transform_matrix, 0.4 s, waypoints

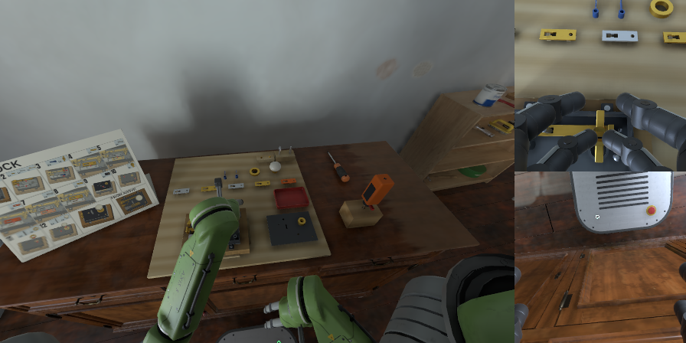R 180 -121 885, 0 0 -100, 9 100 0, 126, tips 18 -74 147, 18 74 147, -18 74 147, -18 -74 147. L 460 49 1065, 62 0 -79, 0 -100 0, 25, tips 18 20 147, 18 -20 146, -18 -10 148, -18 10 148. Base. Camera 109 -10 1603, 68 -8 -73, -12 -99 0
right matrix: -0.996 0.087 -0.001 0.180 0.087 0.996 0.004 -0.121 0.002 0.004 -1.000 0.885; gripper: 0.126; thumb: 0.018 -0.074 0.147; index: 0.018 0.074 0.147; middle: -0.018 0.074 0.147; ring: -0.018 -0.074 0.147
left matrix: 0.787 -0.002 0.617 0.460 -0.002 -1.000 -0.001 0.049 0.617 0.000 -0.787 1.065; gripper: 0.025; thumb: 0.018 0.020 0.147; index: 0.018 -0.020 0.146; middle: -0.018 -0.010 0.148; ring: -0.018 0.010 0.148
base: 0.000 0.000 0.000

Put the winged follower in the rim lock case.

right matrix: -0.996 0.086 -0.002 0.180 0.086 0.996 0.003 -0.121 0.002 0.003 -1.000 0.885
left matrix: 0.789 0.007 0.614 0.449 0.007 -1.000 0.002 0.050 0.614 0.003 -0.789 1.059; index: 0.018 -0.021 0.146; middle: -0.018 -0.003 0.145; ring: -0.018 0.003 0.145
